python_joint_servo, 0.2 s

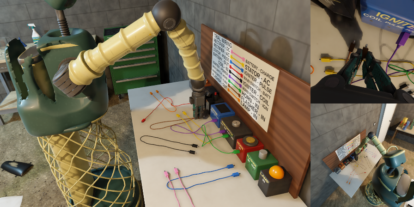R joints 123 12 22 105 -52 -31 49, 712 -121 52, 0 0 -100, 3 -100 0, 13. Torso joints 704. Base. Camera 355 -1246 850, 8 86 -51, 99 -14 -9
arm.servo_j([2.146, 0.202, 0.381, 1.839, -0.913, -0.544, 0.855])
arm.gripper.move(0.013)
torso.move(0.704)
base.move(0.000, 0.000, 0.000)

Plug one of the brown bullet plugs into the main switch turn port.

arm.servo_j([2.218, 0.243, 0.419, 1.859, -0.887, -0.624, 0.831])
arm.gripper.move(0.000)
